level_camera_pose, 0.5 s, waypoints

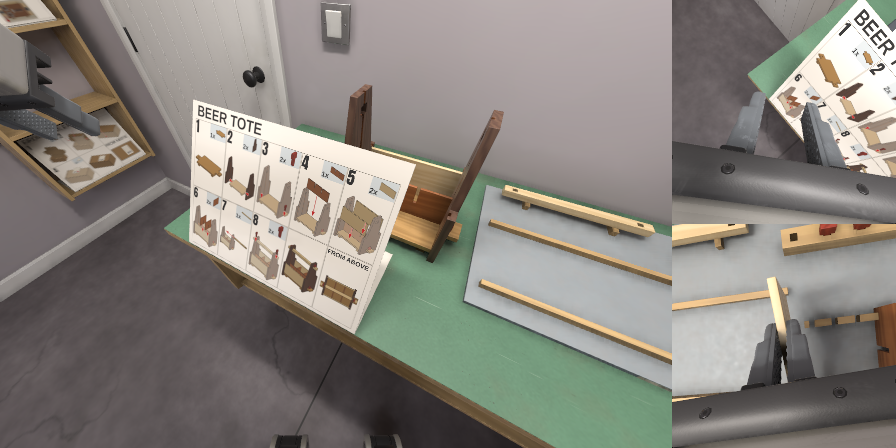R 660 286 155, 19 88 43, 92 -1 -39, 7. L -312 139 273, -11 78 61, 98 0 18, 36. Base. Head 0 49. Camera 457, 0 75 66, 100 0 0
R665571289519588543592499461007 L422535318489578561598500518036 B500500500 E500500

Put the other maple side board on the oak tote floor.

R616557293499588547600500502000
